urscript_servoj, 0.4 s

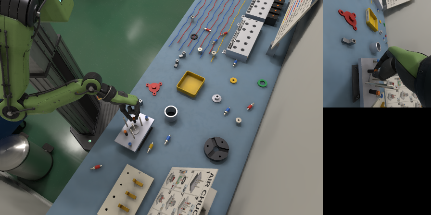R joints -27 33 131 -62 -4, 368 -315 86, 18 -50 -85, 94 34 0, 0, tips 16 35 124, 17 56 125, 7 45 63, -10 43 56. Torso joints 814. Base. Camera 554 -722 933, -8 47 -88, 100 6 -5
servoj([-0.4630, 0.5824, 2.2908, -1.0769, -0.0684])
rq_move(255)
set_thumb([0.016, 0.035, 0.124])
set_index([0.017, 0.056, 0.125])
set_middle([0.007, 0.045, 0.063])
set_ring([-0.010, 0.043, 0.056])
set_torso([0.814])
set_base([0.000, 0.000, 0.0000])

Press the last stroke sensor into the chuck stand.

servoj([-0.4611, 0.5773, 2.2740, -1.0621, -0.0736])
rq_move(249)
set_thumb([0.016, 0.033, 0.125])
set_index([0.017, 0.058, 0.125])
set_base([0.000, 0.000, -0.0001])
